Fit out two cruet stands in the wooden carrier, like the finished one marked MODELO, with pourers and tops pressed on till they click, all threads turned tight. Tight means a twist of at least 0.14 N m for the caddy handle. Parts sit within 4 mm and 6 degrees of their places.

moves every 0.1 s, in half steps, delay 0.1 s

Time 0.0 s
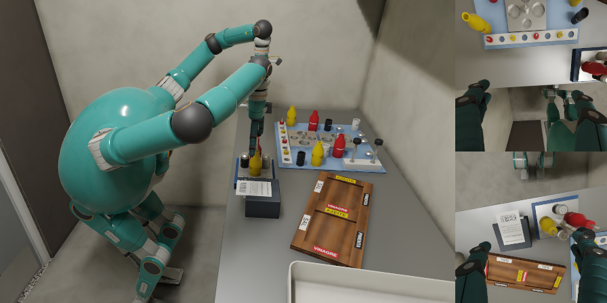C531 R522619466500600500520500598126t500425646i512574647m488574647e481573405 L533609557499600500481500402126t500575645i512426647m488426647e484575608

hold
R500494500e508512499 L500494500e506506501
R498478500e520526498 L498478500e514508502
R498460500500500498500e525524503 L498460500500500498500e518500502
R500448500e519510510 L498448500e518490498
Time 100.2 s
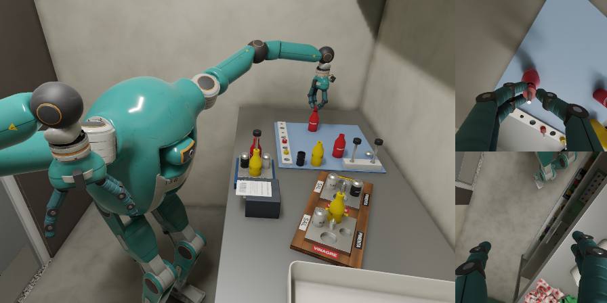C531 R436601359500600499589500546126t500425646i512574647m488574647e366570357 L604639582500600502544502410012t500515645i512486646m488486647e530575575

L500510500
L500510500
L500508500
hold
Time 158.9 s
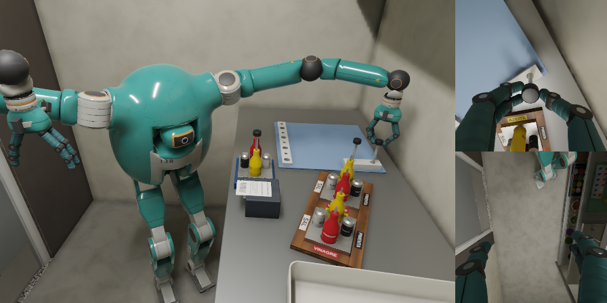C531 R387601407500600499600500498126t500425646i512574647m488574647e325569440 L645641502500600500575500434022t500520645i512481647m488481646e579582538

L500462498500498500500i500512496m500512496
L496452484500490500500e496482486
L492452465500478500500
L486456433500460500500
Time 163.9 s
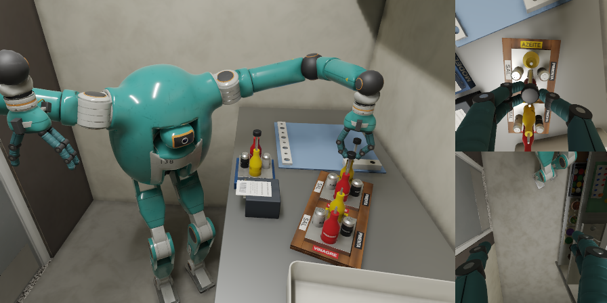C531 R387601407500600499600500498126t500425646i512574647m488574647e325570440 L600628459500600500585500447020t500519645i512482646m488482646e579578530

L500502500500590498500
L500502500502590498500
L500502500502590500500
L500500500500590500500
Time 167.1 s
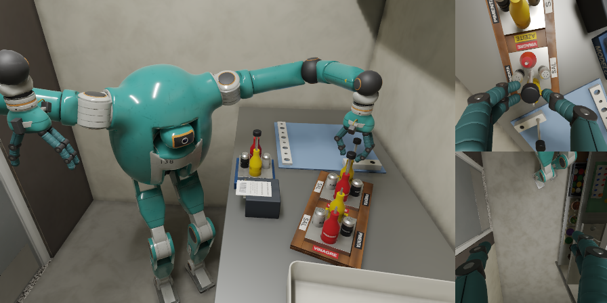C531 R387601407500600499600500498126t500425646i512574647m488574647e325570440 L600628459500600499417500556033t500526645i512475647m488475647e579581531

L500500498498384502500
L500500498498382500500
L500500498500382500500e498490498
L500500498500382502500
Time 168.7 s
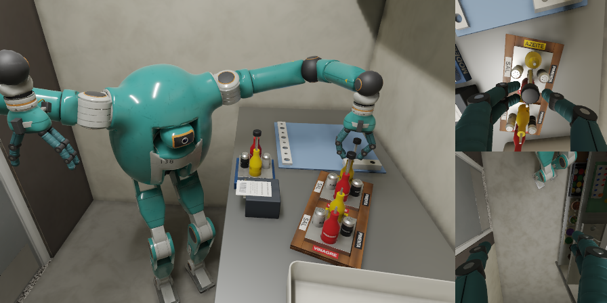C531 R387601407500600499600500498126t500425646i512574647m488574647e325570440 L600628459500600499597500477034t500526645i512475647m488475647e579580530

L500500502500380502500
L500500502500384502500
L500500500500400500500
L500500502500420500500
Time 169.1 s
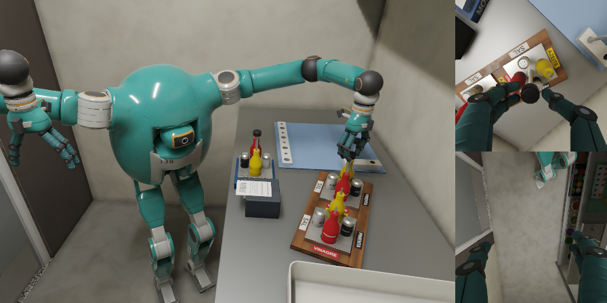C531 R387601407500600499600500498126t500425646i512574647m488574647e325570440 L600628459500600499581501559034t500526645i512475647m488475647e579580531

L500500500500448500500
L500500500500472500500
L500500500500488500500
hold
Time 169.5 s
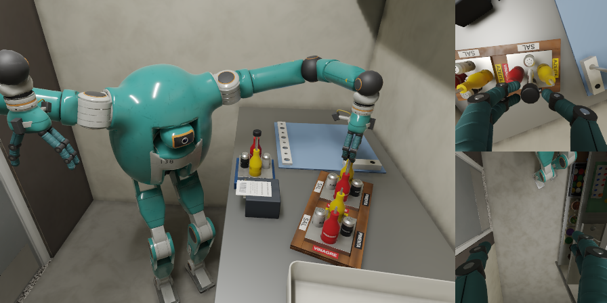C531 R387601407500600499600500498126t500425646i512574647m488574647e325570440 L600628459500600500557500582034t500526645i512475647m488475647e579580531

hold
Lt500497500i500504500m500503500
L500498500t500495500i500506500m500505500
Lt500495500m500505500
L500498500t500495500i500506500m500505500
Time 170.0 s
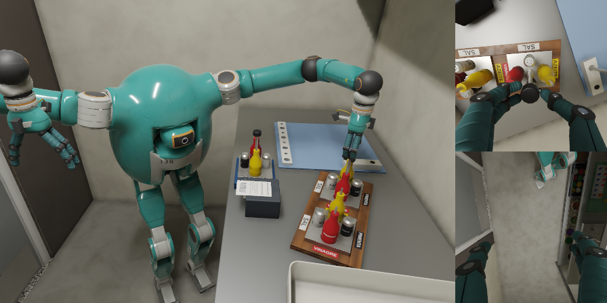C531 R387601407500600499600500498126t500425646i512574647m488574647e325570440 L600628459500600500556500583027t500522645i512479647m488478647e579580531

L500498500500502500500t500495500i500503500m500505500
L500500500t500500499i500501499m500505500
L500502500t500493497i500507497m500505498
L500504500t500486494i500513495m500510496
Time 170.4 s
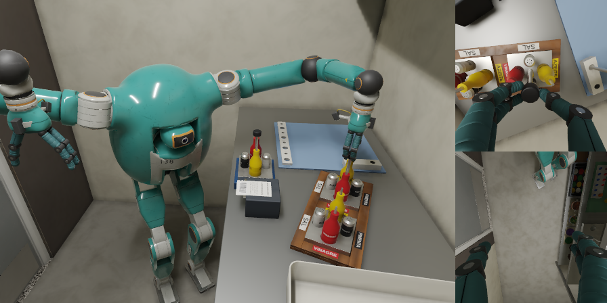C531 R387601407500600499600500498126t500425646i512574647m488574647e325570440 L600628459500600500557500582023t500521646i512480647m488481647e579580531

L500504500500504500500t500484494i500513496m500510496
L500504500500520500500t500486495i500511497
L500504500500542500500t500485494i500512496
L502502500500564500500t500483494i500513496m500511496
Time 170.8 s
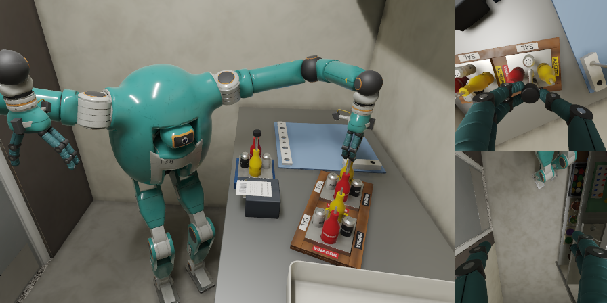C531 R387601408500600499600500498126t500425646i512574647m488574647e325570440 L600628459500600499565500576020t500520645i512482646m488482646e579580531

L502502500500582500500t500481493i500515495m500513495
L500504498502590500500
L500504498502590498500m500514495
L500502498500590498500
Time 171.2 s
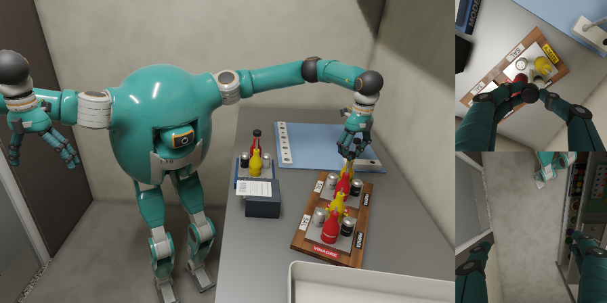C531 R387601408500600499600500498126t500425646i512574647m488574647e325570440 L600628459500600499596500526020t500519645i512482646m488482646e579580530

L500502500500590500500
L500502500502592500500
L500502498502590498500
L500502498500590498500
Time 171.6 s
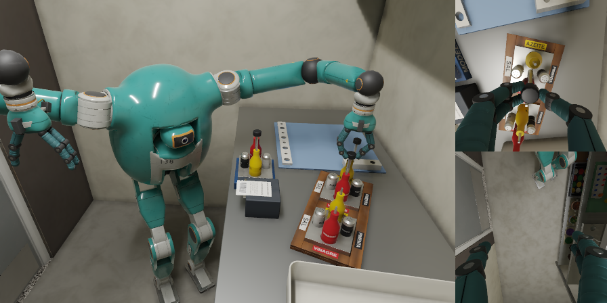C531 R387601407500600499600500498126t500425646i512574647m488574647e325570440 L600628459500600500592500461020t500519645i512482646m488482646e579581530

L500502500500590500500
L500502500500590500500
L500502500500590498500
L500502500500590498500
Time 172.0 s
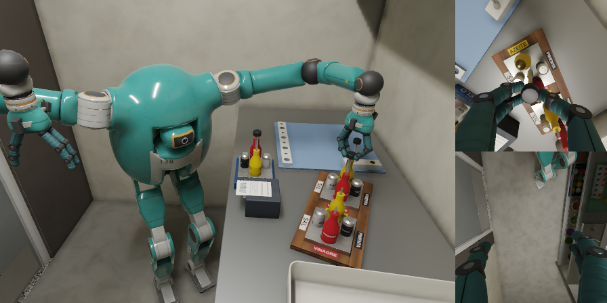C531 R387601407500600499600500498126t500425646i512574647m488574647e325570440 L600628458499600499548500412020t500519645i512482646m488482646e580582530

L500502500500590498500
L500502500500590498500
L500502500502590498500
L500502500502590498500
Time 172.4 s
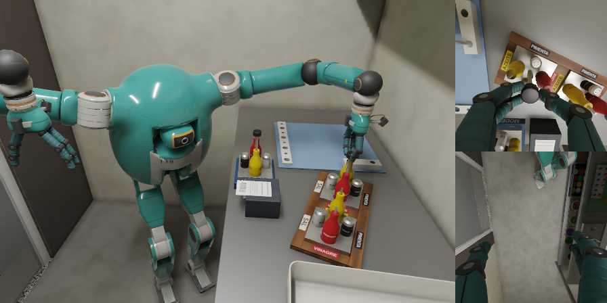C531 R387601408500600499600500498126t500425646i512574647m488574647e325570440 L600628459500600499484499401020t500519645i512482646m488482646e580582530

L500502500500590500500
L500502500500590500500
L502502500500590500500
L500502500500590498500
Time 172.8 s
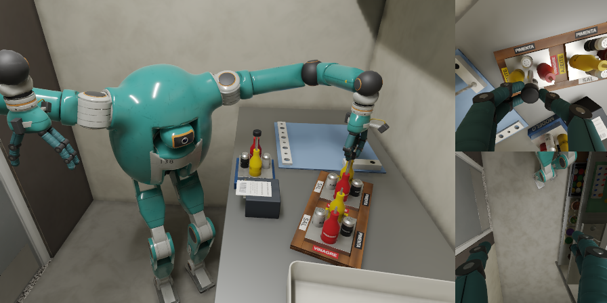C531 R387601408500600499600500498126t500425646i512574647m488574647e325570440 L600628459500600500426500433020t500519645i512482647m488482646e580583530

L500502500500590498500
L502502500500590500500
L502502500500590500500
L502502500500590498500
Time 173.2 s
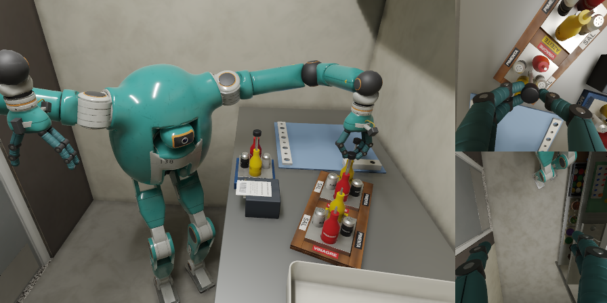C531 R387601408500600499600500498126t500425646i512574647m488574647e325570440 L600628459500600499400500493020t500519645i512482647m488482646e580584530

L502502500500590498500
L502502500500586500500
L502502500500578500500
L502502500500562498500
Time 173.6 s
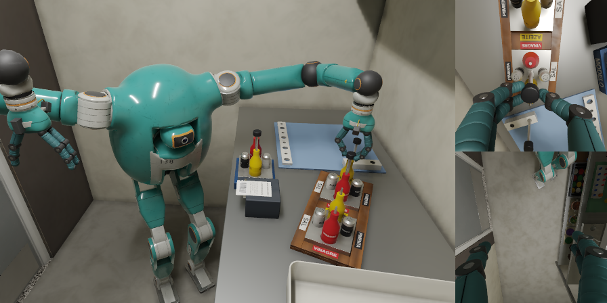C531 R387601408500600499600500498126t500425646i512574647m488574647e325570440 L600628459500600499416500554020t500519645i512482647m488482646e580584530

L500502500500542498500
L500502500500524500500t500490497i500508498m500507498
L502502498500512500500t500501500i500501500m500501500
Lt500502500i500499500m500499500
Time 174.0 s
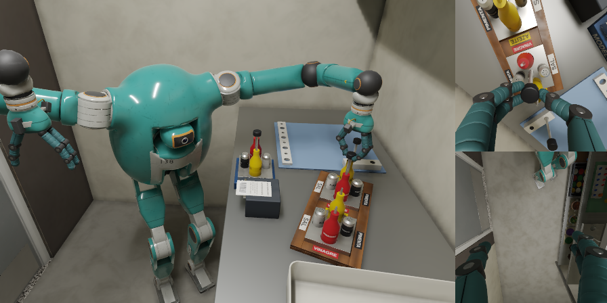C531 R387601408500600499600500498126t500425646i512574647m488574647e325570440 L600628459500600499434501575021t500519645i512481647m488482646e580585530

Lt500502500i500497500m500497500
L500502500t500503500i500496500m500496500
Lt500504500i500494500m500494500
Lt500504500i500496500
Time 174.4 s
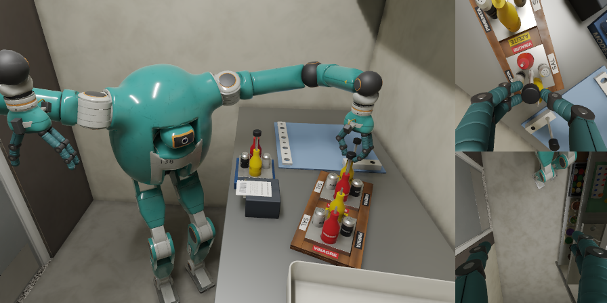C531 R387601407500600499600500498126t500425646i512574647m488574647e325570440 L600629459500600499435501576028t500523646i512478647m488479647e580585530

L500498500500496500500t500502500
L500500500500476500500
L500500500500452500500
L498500498500420502500
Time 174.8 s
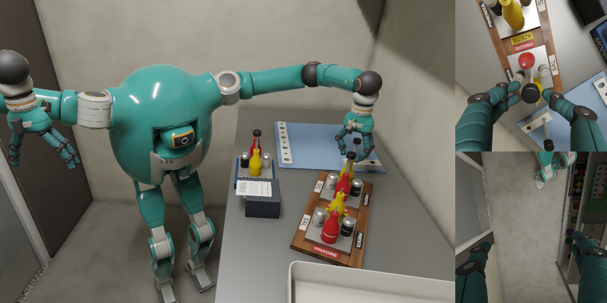C531 R387601407500600499600500498126t500425646i512574647m488574647e325570440 L600629459500600499426501567034t500526646i512475647m488475647e580585530

L498500498500394502500
L500500498500382502500
L500500498498380500500
L500500498498380500500
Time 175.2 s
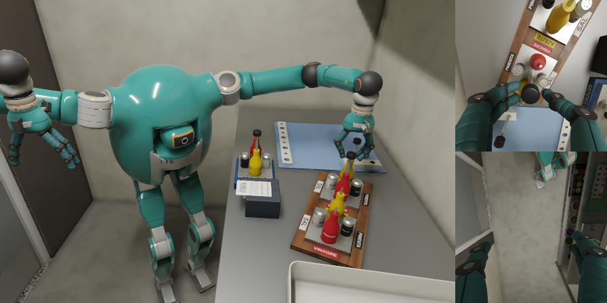C531 R387601407500600499600500498126t500425646i512574647m488574647e325570440 L600629459500600500400500497034t500526646i512475647m488475647e580585530

L502500500500380500500
L502500500500380502500e500496500
L502500500498380502500
L502500500498380500500
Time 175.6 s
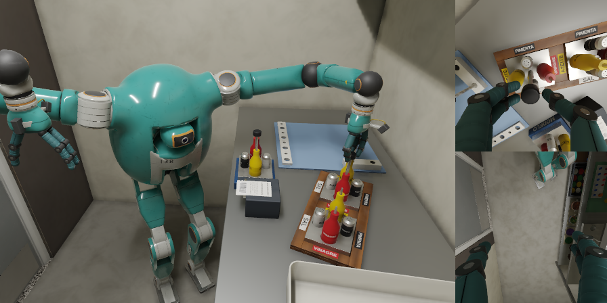C531 R387601407500600499600500498126t500425646i512574647m488574647e325569440 L600628458500600499439499420034t500526646i512475647m488475647e580585529

L500504500500380502500
L500500500500380502500
L502500500500380502500
Re500500502 L502500500500380500500e498492502
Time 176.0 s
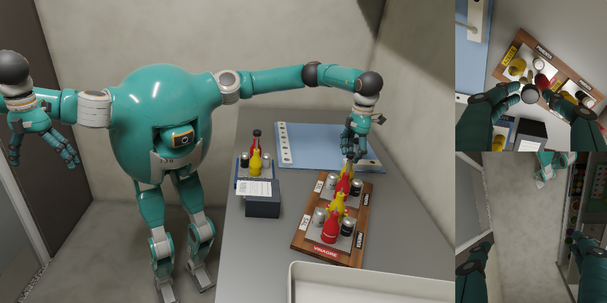C531 R387601407500600499600500498126t500425646i512574647m488574647e325569441 L600629459500600499523500403034t500526646i512475647m488475647e580584530

L500500500500380500500
L500498502498380500500
L500498502498380502500
L500500502498380502500
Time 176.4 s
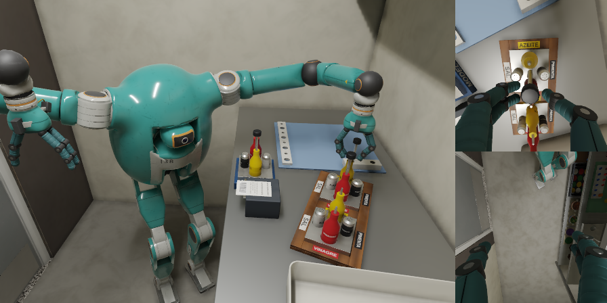C531 R387601407500600499600500498126t500425646i512574647m488574647e325569441 L600629459500600499590499457034t500526646i512475647m488475647e580583530

L500500500500380502500
L500500500500380500500
L500500500500384500500
L500500502498400502500
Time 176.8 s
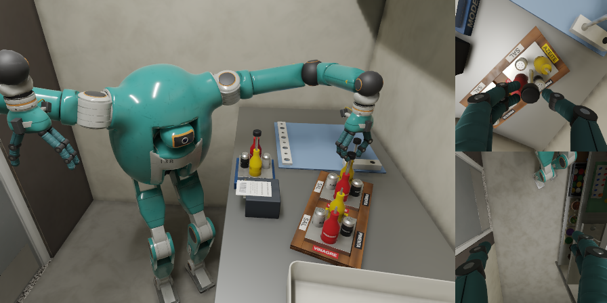C531 R387601407500600499600500498126t500425646i512574647m488574647e325569441 L600629459500600500590500543034t500526646i512475647m488475647e580583530

L500500502498422502500
L500500500500452500500
L500500500500476500500
L500500500500490500500
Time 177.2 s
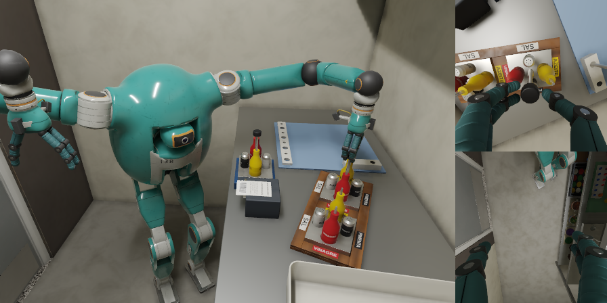C531 R387601408500600499600500498126t500425646i512574647m488574647e325569441 L600629459500600499559500580034t500526646i512475647m488475647e580583530

hold
hold
Lt500496500i500505500m500504500
L498498500t500495500i500506500m500505500
Lt500495500i500506500m500505500
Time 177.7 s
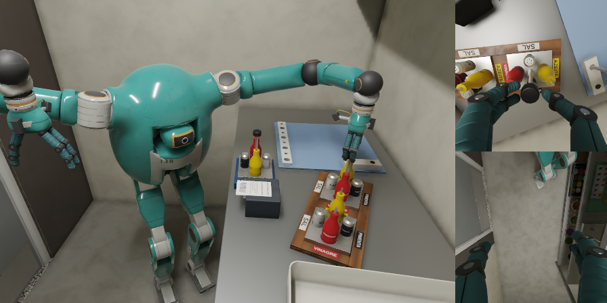C531 R387601407500600499600500498126t500425646i512574647m488574647e325569441 L600629459500600499557501582033t500525646i512476647m488476647e580583530

Lt500495500i500506500m500505500
L500498500500502500500t500495500i500506500m500505500
L500500500t500500499i500501499m500502500
Lt500492497i500507497m500505498
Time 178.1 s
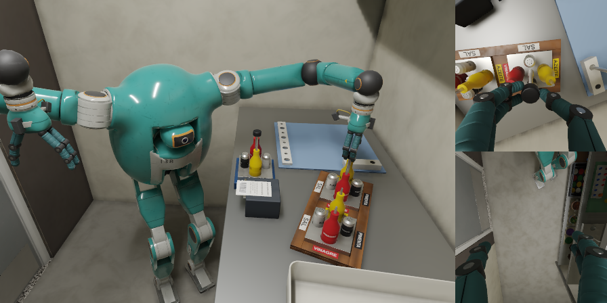C531 R387601407500600499600500498126t500425646i512574647m488574647e325569441 L600628459500600499558501582023t500521646i512481648m488480647e580583530

L500502500t500485494i500512495m500510496
L500504500500504500500t500479492i500516494m500514495
L500504500500522500500m500514495
L500504500500544500500t500481492i500516494
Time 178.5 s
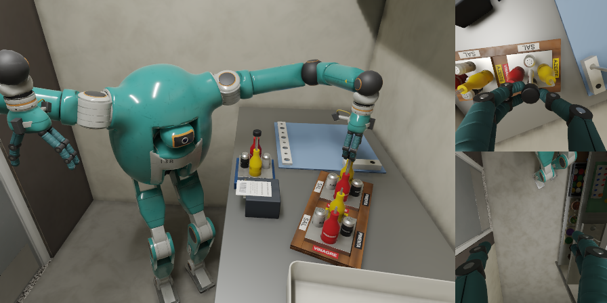C531 R387601408500600499600500498126t500425646i512574647m488574647e325569441 L600628459500600499559501581020t500519645i512482647m488482646e580583530

L502504500502566500500
L502504500502582500500
L500504500500590498500
L500502498500592498500
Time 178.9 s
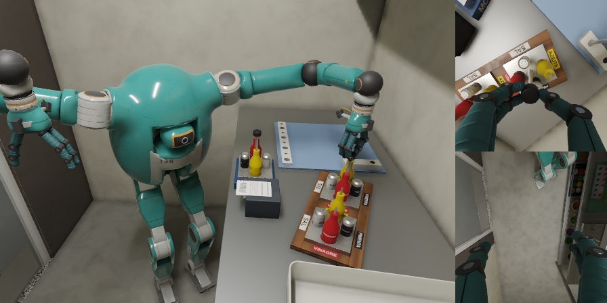C531 R387601407500600499600500498126t500425646i512574647m488574647e325569441 L600629459500600499588500548020t500519645i512482646m488482646e580583530

L500504498502592500500
L500504498502590500500
L500502500500590498500
L500502500500590498500
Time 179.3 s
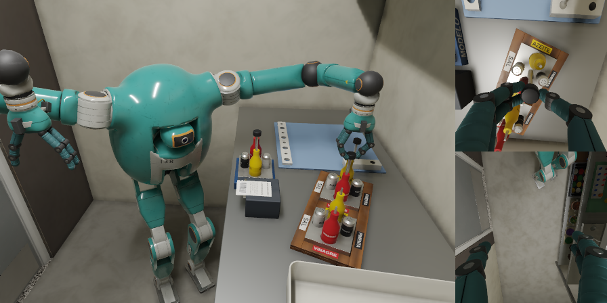C531 R387601408500600499600500498126t500425646i512574647m488574647e325569441 L600629459500600499599500483020t500519645i512482646m488482646e580584530

L500504500502590498500
L500504500502590500500
L500502500502590500500
L500502500500590498500
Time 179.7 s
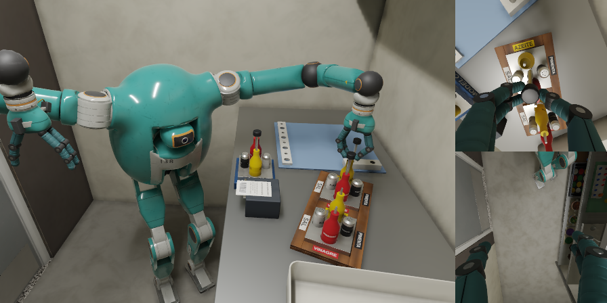C531 R387601407500600499600500498126t500425646i512574647m488574647e325569441 L600629459500600499567500425020t500519645i512482646m488482646e580585530

L498502500500590498500
L498502500500590498500
L500504500500590500500
L500502500500590500500
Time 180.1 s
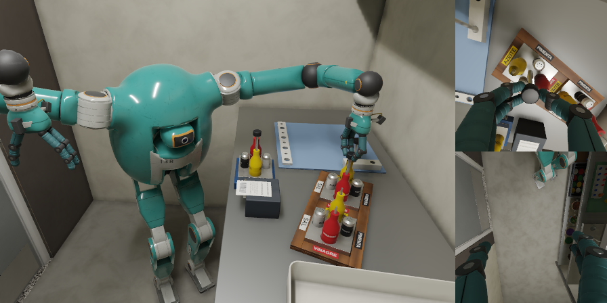C531 R387601407500600499600500498126t500425646i512574647m488574647e325569441 L600629459500600499506499400020t500519645i512482646m488482646e580585529

L498502502502590498500
L498502502500590498500
L500502502500590500500
L500502502500590500500
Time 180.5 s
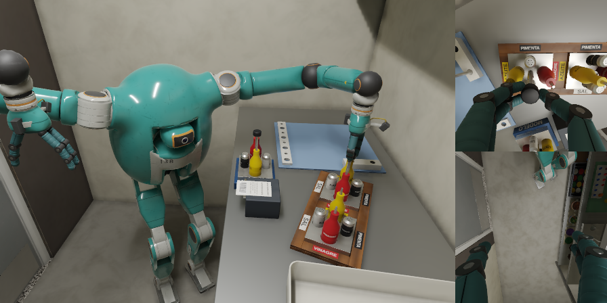C531 R387601407500600499600500498126t500425646i512574647m488574647e325569441 L600629459500600499443500418020t500519645i512482646m488482646e580586530

L500502502500590498500
L500504502502590498500
L500504502502590500500
L500502502500590500500
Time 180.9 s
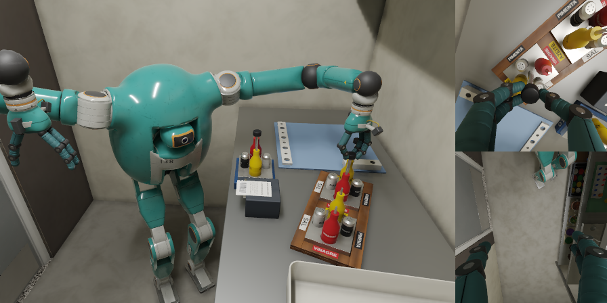C531 R387601407500600499600500498126t500425646i512574647m488574647e325569441 L600629459500600499404500471020t500519645i512482646m488482646e580586530

L500502502500590500500
L500502502502590500500
L502502502502584498500
L502502502500576498500
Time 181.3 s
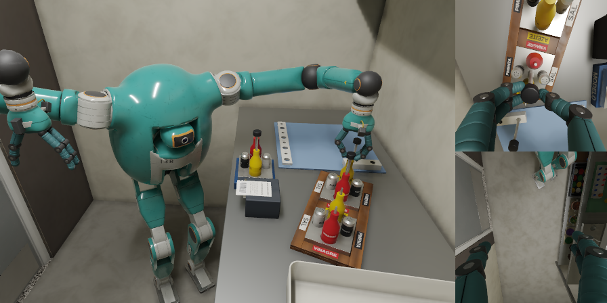C531 R387601408500600499600500498126t500425646i512574647m488574647e325569441 L600629459500600500407500536020t500519645i512482646m488482646e580587530

L500502502500560500500
L502502500500540500500t500482493i500515495
L502502500500522500500t500491497i500507498m500507498
L500502500500510500500t500501500i500499500m500499500
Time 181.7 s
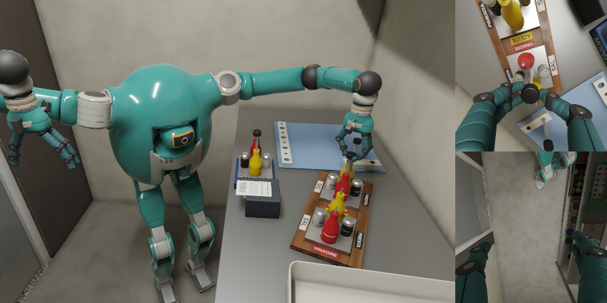C531 R387601407500600499600500498126t500425646i512574647m488574647e325569441 L600629459500600499432501573020t500519645i512482646m488482646e580587530

Lt500502500i500499500m500498500
Lt500503500i500498500m500497500
Lt500503500i500497500m500497500
Lt500504500i500494500m500495500
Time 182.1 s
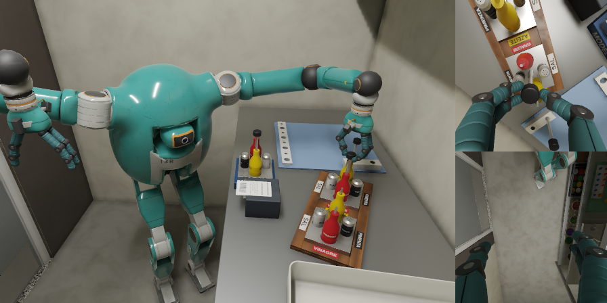C531 R387601407500600499600500498126t500425646i512574647m488574647e325569441 L600629459500600499435501576025t500522645i512480647m488480646e580587530

Lm500497500
L500500500500494500500i500497500m500498500
L500500500500474500500t500501500m500499500
L500500500500450500500
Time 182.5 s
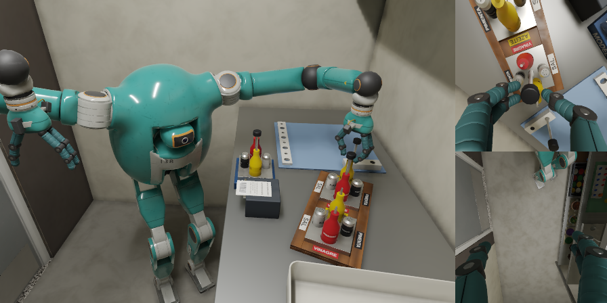C531 R387601407500600499600500498126t500425646i512574647m488574647e325569441 L600629459500600499434500575033t500525645i512475647m488476646e580587530

L500500500500418500500
L500500498498392502500
L500500498498382502500
L500500500500382502500
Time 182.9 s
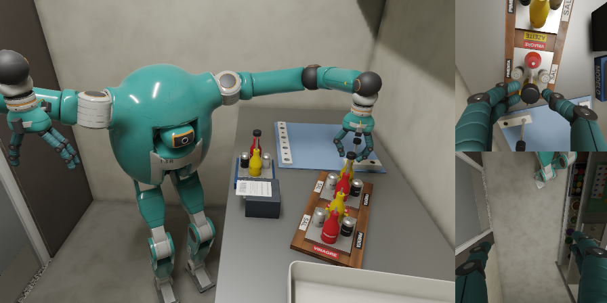C531 R387601407500600499600500498126t500425646i512574647m488574647e325569441 L600629459500600499404500527034t500526645i512475647m488475646e580587530

L500500500500380500500
L500500498500380500500
L502500498498380500500
L502500498498380502500
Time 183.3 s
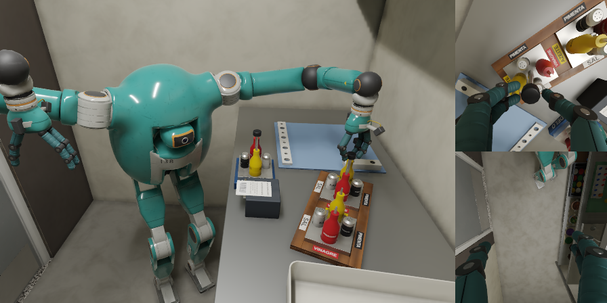C531 R387601407500600499600500498126t500425646i512574647m488574647e325569441 L600629459500600500418500443034t500526645i512475647m488475646e580587529

L502500500498380502500
L500500500500380502500
L500500500500380500500
L502500500500380500500e500492500
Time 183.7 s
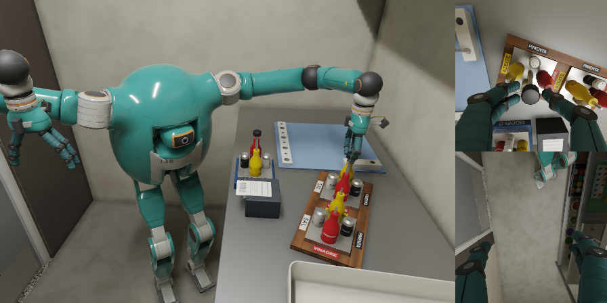C531 R387601408500600499600500498126t500425646i512574647m488574647e325569441 L600629459500600499492499400034t500526645i512475647m488475646e580587529

L502500500500380502500
L500500502498380502500
L500500502498382500500
L502500502500380500500
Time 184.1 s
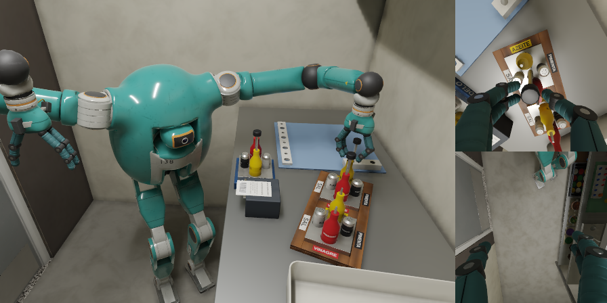C531 R387601407500600499600500498126t500425646i512574647m488574647e325569441 L600629459500600499572500431034t500526645i512475647m488475646e580586529

L500500500500380502500
L500500500498380502500
L500500502498380502500
L500500502500386502500
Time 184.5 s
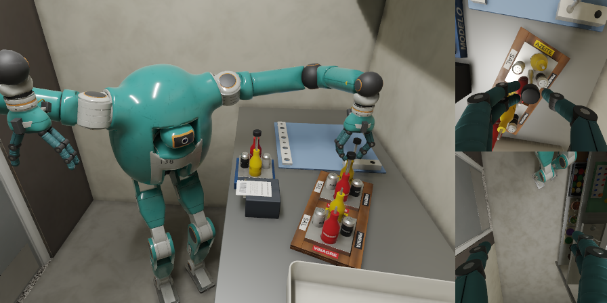C531 R387601407500600499600500498126t500425646i512574647m488574647e325569441 L600629459500600499599500513034t500526645i512475647m488475646e580586530

L498500500500402500500
L498500500500426500500
L500500502500454500500
L500500500500476500500
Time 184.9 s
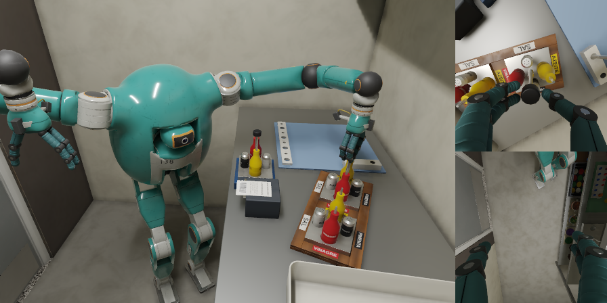C531 R387601407500600499600500498126t500425646i512574647m488574647e325569441 L600629459500600499566500575034t500526645i512475647m488475646e580586530

L500500500500490500500
hold
hold
Lt500495500i500506500m500505500
L502496500
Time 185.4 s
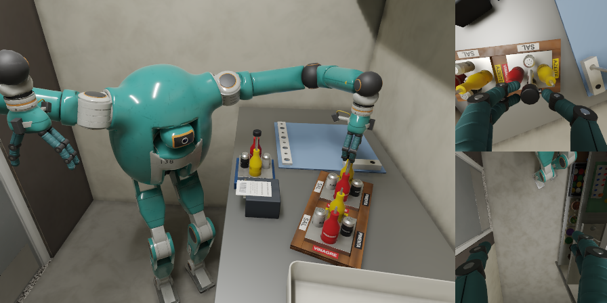C531 R387601407500600499600500498126t500425646i512574647m488574647e325569441 L600629459500600500558500582034t500526645i512475647m488475646e580586530

L502494500t500495500i500506500
L500496500500502500500t500495500i500506500m500505500
Lt500495500i500501499m500505500
Lt500499500i500502499m500501500
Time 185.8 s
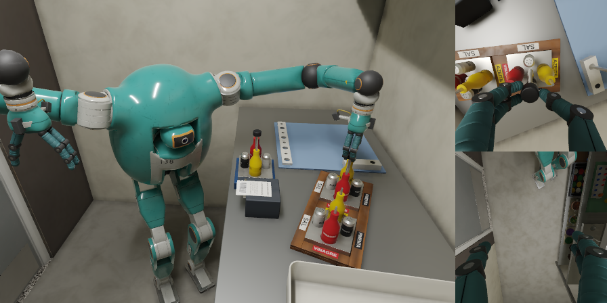C531 R387601407500600499600500498126t500425646i512574647m488574647e325569441 L600628459500600500558500581024t500521646i512480647m488480647e580586530

L500502500t500486494i500512495m500510496
L500504500t500476488i500522492m500519492
L500504500500506500500i500520493
L500504500500526500500
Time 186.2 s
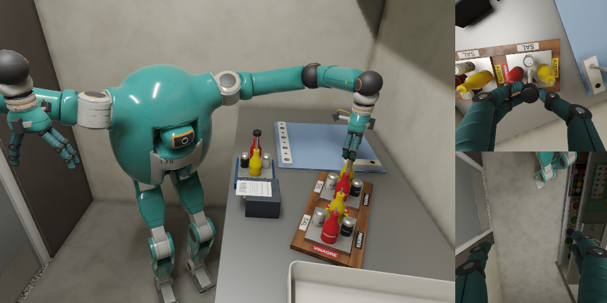C531 R387601407500600499600500498126t500425646i512574647m488574647e325569441 L600629459500600500559500581020t500518645i512481646m488482646e580586530

L500504500500548500500
L500504500500568500500t500475487i500522491m500520492
L500502500500584500500t500471484i500526489m500524490
L500502500502592498500t500469483i500527488m500525489
